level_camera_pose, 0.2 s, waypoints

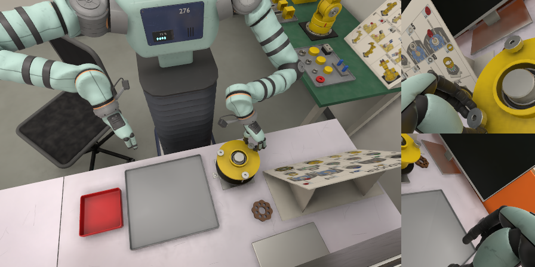R -208 586 314, 0 100 0, 55 0 -83, 20, tips 13 17 104, 13 62 106, 6 37 62. L 186 695 358, 0 100 0, -78 0 63, 24, tips 13 -21 104, 18 -58 105, 4 -57 105. Base. Camera 832, 0 86 50, 100 -1 0
R448647328500600500555500417020t500500500i500500500m500500500 L546674340500600500422500563024t500500500i500500500m500500500 B500500500

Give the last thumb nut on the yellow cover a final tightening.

R448647328500600499555500417020 L546674340500600500423500564017t500496500i500501500m500504500
